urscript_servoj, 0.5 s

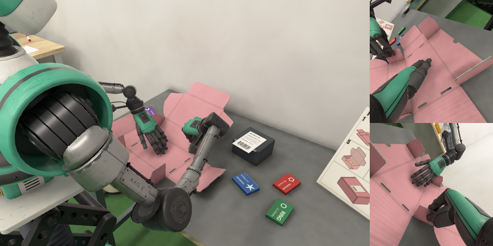R joints 25 25 -23 88 70 -67 -85, 518 -101 854, 38 16 -91, -6 99 14, 0, tips 12 37 124, 21 50 126, 4 52 124, -13 50 122, -28 49 109. L joints 47 39 -66 87 79 -61 -55, 435 103 785, 0 14 -99, 1 99 14, 29, tips 55 -104 74, 26 -143 97, 5 -153 102, -18 -145 97, -40 -123 85. Torso joints 314. Base. Camera -119 -643 1510, 61 56 -56, 68 -73 0
servoj([0.4358, 0.4296, -0.3956, 1.5357, 1.2179, -1.1768, -1.4819]) # right
rq_move(255) # right
set_thumb([0.012, 0.037, 0.124]) # right
set_index([0.021, 0.050, 0.126]) # right
set_middle([0.004, 0.052, 0.124]) # right
set_ring([-0.013, 0.050, 0.122]) # right
set_little([-0.028, 0.049, 0.109]) # right
servoj([0.8121, 0.6789, -1.1588, 1.5233, 1.3761, -1.0716, -0.9514]) # left
rq_move(177) # left
set_thumb([0.055, -0.104, 0.074]) # left
set_index([0.026, -0.143, 0.097]) # left
set_middle([0.005, -0.153, 0.102]) # left
set_ring([-0.018, -0.145, 0.097]) # left
set_little([-0.040, -0.123, 0.085]) # left
set_torso([0.314])
set_base([0.000, 0.000, 0.0000])

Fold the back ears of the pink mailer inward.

servoj([0.0811, 0.5005, -0.3342, 1.8153, 1.1839, -0.8469, -1.7422]) # right
set_thumb([0.019, 0.056, 0.117]) # right
set_index([0.020, 0.040, 0.122]) # right
set_middle([0.004, 0.051, 0.123]) # right
set_ring([-0.012, 0.046, 0.120]) # right
servoj([0.8280, 0.6582, -1.1851, 1.5060, 1.3309, -1.0956, -0.9098]) # left
rq_move(215) # left
set_middle([0.002, -0.142, 0.113]) # left
